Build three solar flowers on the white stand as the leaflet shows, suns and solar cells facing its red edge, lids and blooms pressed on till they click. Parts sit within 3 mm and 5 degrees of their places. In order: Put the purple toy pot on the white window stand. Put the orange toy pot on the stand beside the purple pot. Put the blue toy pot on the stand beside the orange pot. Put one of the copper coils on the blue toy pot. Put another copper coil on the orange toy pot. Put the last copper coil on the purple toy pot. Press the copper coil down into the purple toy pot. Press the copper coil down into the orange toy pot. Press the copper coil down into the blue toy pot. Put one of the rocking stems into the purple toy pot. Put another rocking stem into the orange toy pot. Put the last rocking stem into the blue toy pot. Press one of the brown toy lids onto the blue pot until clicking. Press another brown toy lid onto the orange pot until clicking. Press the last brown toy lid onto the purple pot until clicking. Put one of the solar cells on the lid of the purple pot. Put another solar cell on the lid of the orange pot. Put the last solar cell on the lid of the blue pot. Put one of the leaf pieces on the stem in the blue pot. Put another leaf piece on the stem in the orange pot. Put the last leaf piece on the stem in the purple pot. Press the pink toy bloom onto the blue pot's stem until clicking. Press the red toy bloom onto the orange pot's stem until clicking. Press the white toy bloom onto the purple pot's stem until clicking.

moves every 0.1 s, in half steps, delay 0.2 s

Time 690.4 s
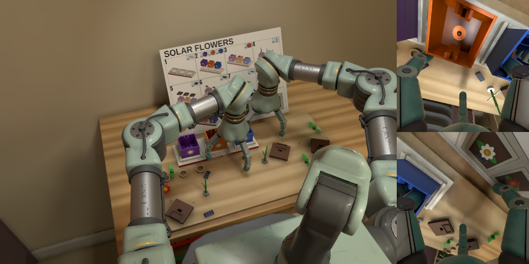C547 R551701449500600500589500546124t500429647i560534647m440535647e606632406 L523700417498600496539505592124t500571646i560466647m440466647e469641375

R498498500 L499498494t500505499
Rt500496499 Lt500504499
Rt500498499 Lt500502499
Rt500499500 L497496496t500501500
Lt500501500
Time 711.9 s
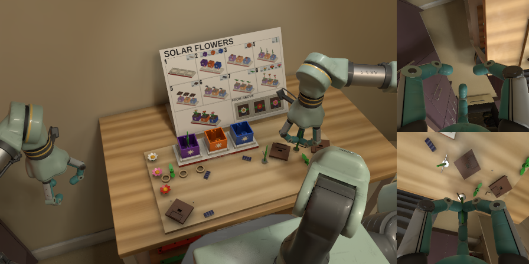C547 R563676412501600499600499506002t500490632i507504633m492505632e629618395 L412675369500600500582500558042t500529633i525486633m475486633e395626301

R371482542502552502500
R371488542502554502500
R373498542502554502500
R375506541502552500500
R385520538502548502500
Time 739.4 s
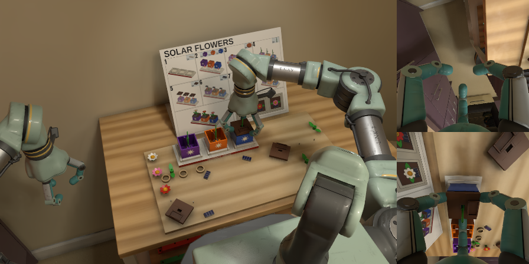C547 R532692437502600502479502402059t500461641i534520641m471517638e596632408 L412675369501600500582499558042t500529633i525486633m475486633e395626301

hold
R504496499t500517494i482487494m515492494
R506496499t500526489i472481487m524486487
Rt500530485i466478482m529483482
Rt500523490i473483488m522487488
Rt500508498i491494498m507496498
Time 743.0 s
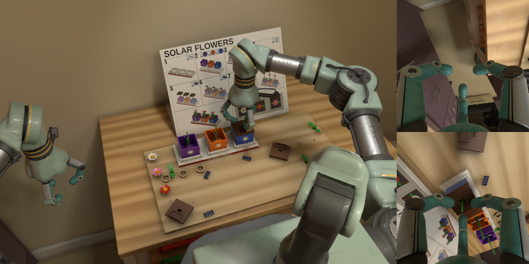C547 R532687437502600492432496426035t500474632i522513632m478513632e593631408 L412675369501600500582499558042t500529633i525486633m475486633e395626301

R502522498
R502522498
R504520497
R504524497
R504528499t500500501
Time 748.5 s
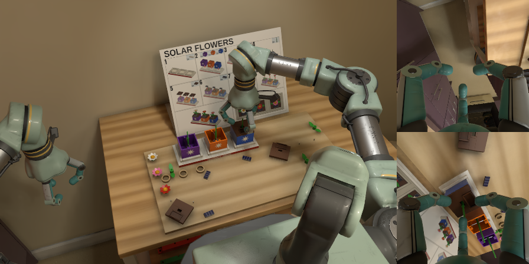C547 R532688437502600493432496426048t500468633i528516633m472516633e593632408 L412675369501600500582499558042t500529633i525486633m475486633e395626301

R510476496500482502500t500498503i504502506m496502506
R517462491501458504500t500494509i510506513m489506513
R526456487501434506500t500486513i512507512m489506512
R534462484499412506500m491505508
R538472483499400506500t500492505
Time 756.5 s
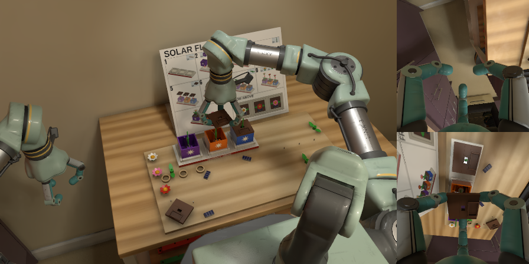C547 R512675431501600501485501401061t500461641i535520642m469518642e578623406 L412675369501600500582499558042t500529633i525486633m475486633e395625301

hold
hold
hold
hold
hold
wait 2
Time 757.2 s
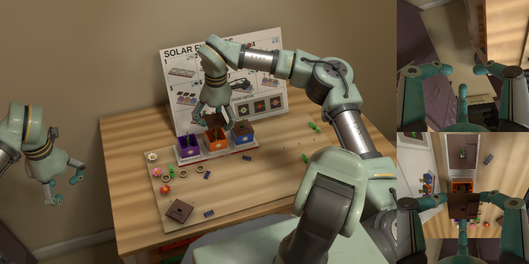C547 R511677431501600500478500403061t500461641i535520642m468518642e577624406 L412675369501600500582499558042t500529633i525486633m475486633e395625301

R506498499
hold
hold
Rm509493497
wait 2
R502502498500500502500
R504510499
R504524499498498502500
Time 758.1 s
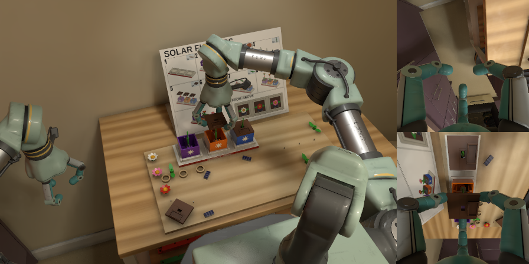C547 R511677431501600500478500403061t500461641i535520642m468518642e577624407 L412675369501600500582499558042t500529633i525486633m475486633e395625301

R504534499
R504538497
R502534498500500502500
R504524497
R504514499i485487494m508494498
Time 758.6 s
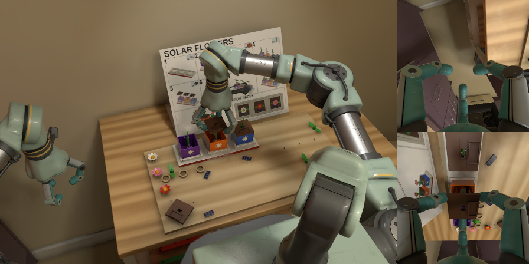C547 R511682431500600499479499402061t500461641i535520642m468518642e578627407 L412675369501600500582499558042t500529633i525486633m475486633e395625301

R504506499
hold
hold
hold
hold
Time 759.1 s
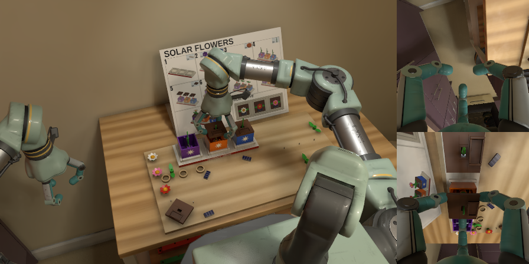C547 R511686431499600500479499402061t500461641i534520642m468518642e579630408 L412675369501600500582499558042t500529633i525486633m475486633e395625301

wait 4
R504498497
R504500497498498500500
R503504495i486486494
R503506495
R502508498
R504506497
hold
R504500497
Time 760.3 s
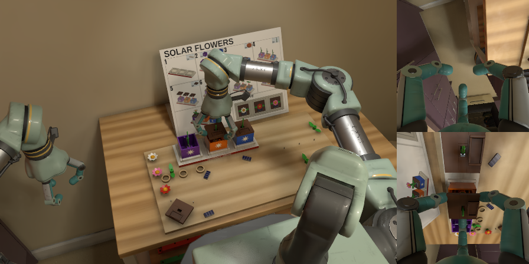C547 R511688431499600499479498402061t500461641i534520642m468518642e579631408 L412675369501600500582499558042t500529633i525486633m475486633e395625301

hold
hold
R502500500
R502504500
R502508500
R502508500
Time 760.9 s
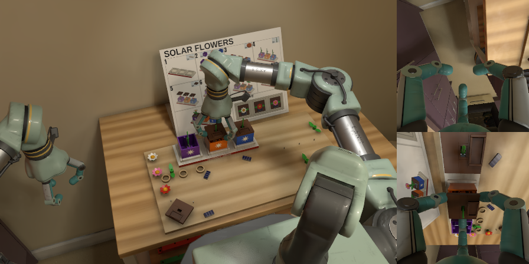C547 R511689431499600499479498402061t500461641i534520642m468518642e579632408 L412675369501600500582499558042t500529633i525486633m475486633e395625301

R502508500
R502506500
R502506498
R504504497
R504502497
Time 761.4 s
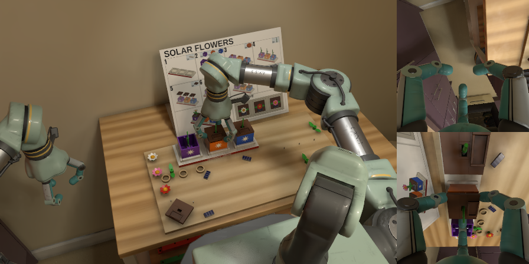C547 R511691431499600499479498402061t500461641i534520642m468518642e579633408 L412675369501600500582499558042t500529633i525486633m475486633e395625301

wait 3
Rt500522491i477480489m518489494
R502496500t500531485i467475480m529483486
Rt500531484i466474479m529482485
Rt500524489i472481486m522486490
Rt500508498i490492497m507495498
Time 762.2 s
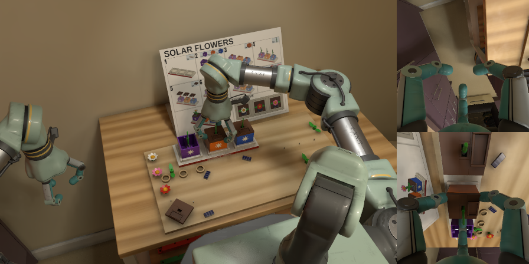C547 R511691431499600499479498402060t500462641i534520642m469517642e579634408 L412675369501600500582499558042t500529633i525486633m475486633e395625301

Rt500499501i501500501m499501501
Rt500497503i502501503m498501503
Rt500497504i503501504m497502504
hold
Rt500499502
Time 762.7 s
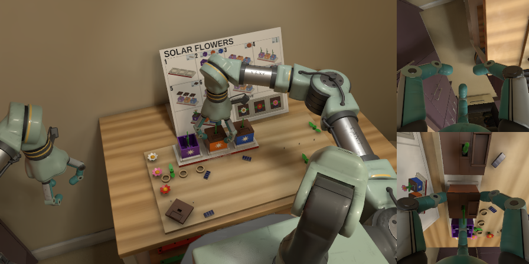C547 R511691431499600499479498402064t500460642i536522643m468518643e579633408 L412675369501600500582499558042t500529633i525486633m475486633e395625301

Rt500499502i500500501m499501501
Rt500499501m498501500
Rt500499501m497502500
hold
R502490498
R502482498
R502476498
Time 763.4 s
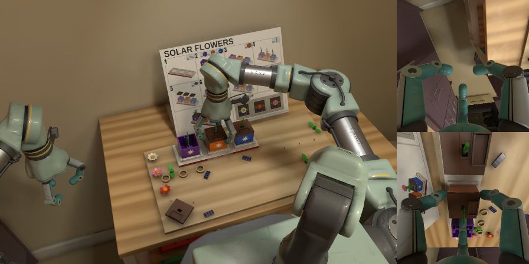C547 R511691431499600499479498402071t500457646i538522647m463521646e579633408 L412675369501600500582499558042t500529633i525486633m475486633e395625301

R504476499500502500500t500504495i496498495m503498495
R504482499498516498500t500508491i490494486m510494486
R502488500495536497500t500511487i490494487
R500490498493562495500t500511490i491495491m509495491
R499492496492578491500t500508495i497498497m503498497
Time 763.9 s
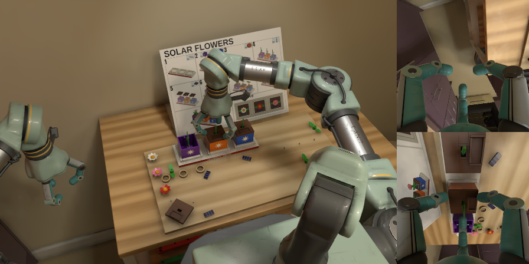C547 R511687431500600497471498404052t500465638i529517636m471516635e578631408 L412675369500600500582499558042t500529633i525486633m475486633e395625301

R501494496492570491500i497498499m504498499
R502496498495552493500t500503500i496498500m504498500
Rt500498502i496498499m504498499
R504496497500512498500t500502499i488493494m512493494
Rt500502499i499499500m501500500
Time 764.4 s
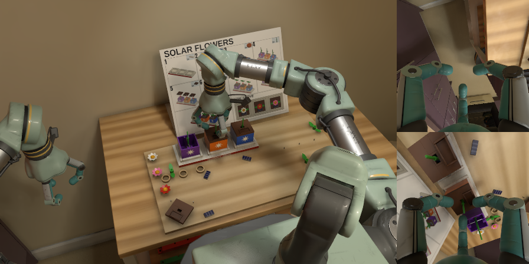C547 R511686431503600492432496426038t500473633i523513633m477513632e574631408 L412675369501600500582499558042t500529633i525486633m475486633e395625301

hold
R502498498m495503503
R502502498
R502510498
R504518497
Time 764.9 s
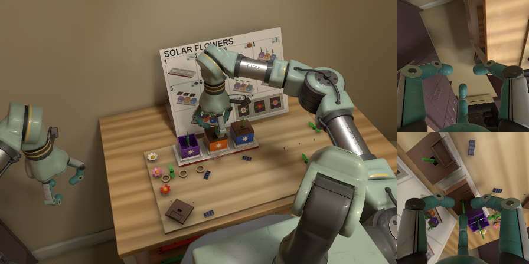C547 R511686431503600492431496427034t500475633i521512632m479513632e574631407 L412675369501600500582499558042t500529633i525486633m475486633e395625301

R504522499
R504524499
R504522499
R504520497
R504524497
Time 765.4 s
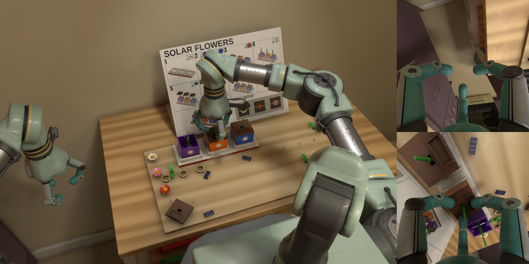C547 R511691431503600492432496427034t500475632i521512632m479513632e575634408 L412675369501600500582499558042t500529633i525486633m475486633e395625301

R504526497i501501501
R504526499i501501502
R504526499t500499502i502501503m499500502
Rm499500503
Ri502502503m498500502
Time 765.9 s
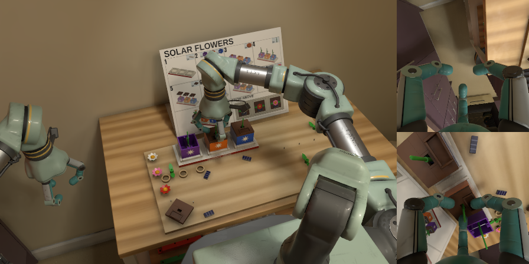C547 R511691431502600493431496427034t500475631i521512630m479513631e575635408 L412675369500600500582499558042t500529633i525486633m475486633e395625301

R504518499t500498502i503502503m497501502
R504512497t500496502i505503503m496502502
R504500497t500494502i506504503m494503502
R504490497t500493502i507504502
R504482497t500493502i508505503m493503502
R503478495t500495501m494503502
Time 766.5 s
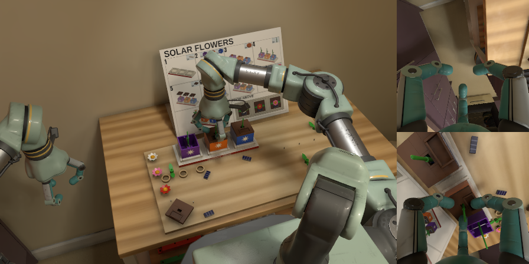C547 R511691431503600493431496427037t500473631i522513631m477514631e574635408 L412675369501600500582499558042t500529633i525486633m475486633e395626301

Rt500498500i502501500m498501500
R504488497t500501500i499500500
Rm501499500
Ri499499500
R502498498
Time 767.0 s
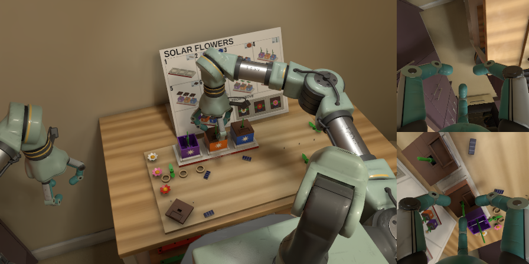C547 R511688431503600492432496427049t500468633i528516633m472516633e574632408 L412675369500600500582499558042t500529633i525486633m475486633e395625301

Rm501500500
hold
hold
R503484495500496502500
R501468492500490502500t500498502i504503505m496502505
R494444479501474504500t500494509i510506513m490506513
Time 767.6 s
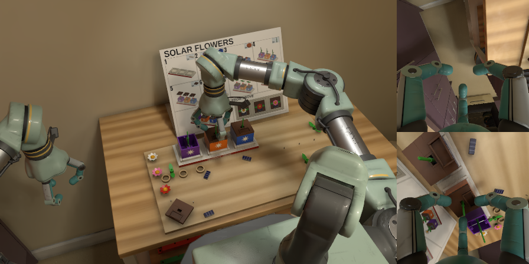C547 R511688431503600492432496427048t500468633i528516633m473516633e574632408 L412675369501600500582499558042t500529633i525486633m475486633e395625301

R488430464501454504500t500486513i510506511m490506511
R478432445501428506500i509505508m491505508
R474446431499410506500t500492505m495503503
R471466422499398506500e480478491
R470482420499394506500
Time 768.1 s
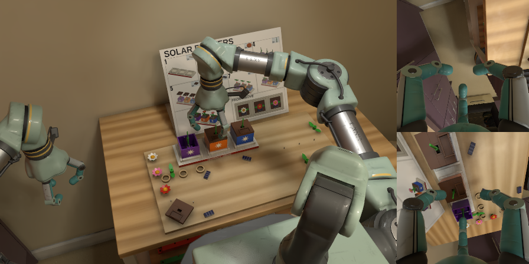C547 R508677424502600494458495410075t500455646i540523646m461523645e574625406 L412675369501600500582499558042t500529633i525486633m475486633e395625301

R470496420499394508500t500498500
R470504420501394508500
R470510420501394508500t500499500
R468514420501392506500
R468518418501392504500
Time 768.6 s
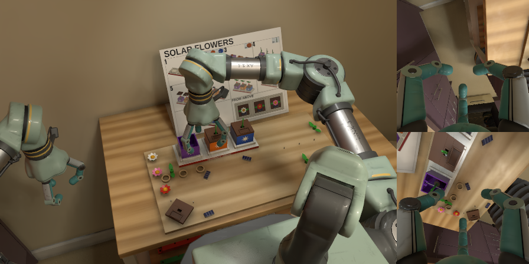C547 R500675406501600496543496410079t500453647i541524646m459524646e569620404 L412675369501600500582499558042t500529633i525486633m475486633e395625301

R468522420501392504500
R470526420501394504500
R470532420501394504500
R470538420501394504500
R470544420501394504500
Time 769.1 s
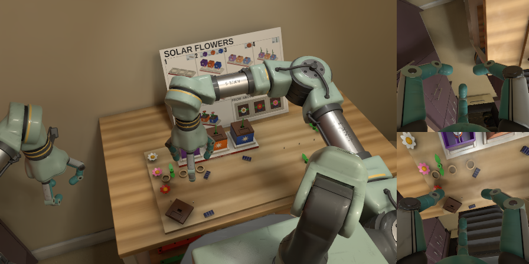C547 R492680389501600498595498469079t500453647i541524646m459524646e561620402 L412675369501600500582499558042t500529633i525486633m475486633e395625301

R471550424500398502500e447530487
R474556429500408502500
R481552446500428502500
R488542464500452502500
R495524481500474502500
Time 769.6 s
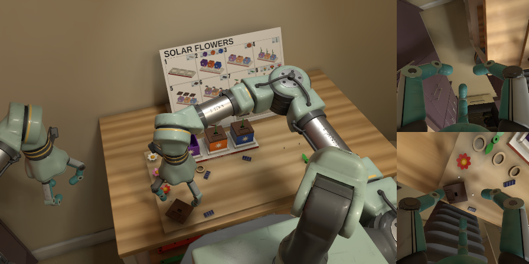C547 R485692373501600500591500540079t500453647i541524646m459524646e550625399 L412675369501600500582499558042t500529633i525486633m475486633e395625301

hold
hold
hold
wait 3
R504512499
R504526499502502500500
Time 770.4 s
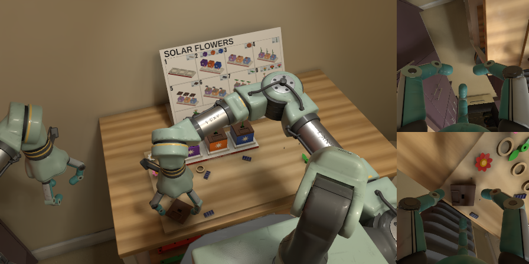C547 R484695371500600500586500551079t500453647i541524646m459524646e548627399 L412675369501600500582499558042t500529633i525486633m475486633e395625301

R504544499
R502550500
R502544498
R502528500
R502512498
